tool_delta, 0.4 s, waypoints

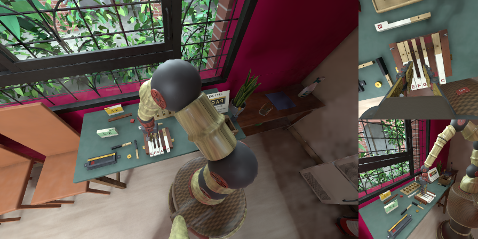R -172 819 377, 0 100 1, 100 0 6, 31. Base. Camera 905, 0 84 54, 100 0 0

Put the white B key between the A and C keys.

R569467490500499557501 B500500500
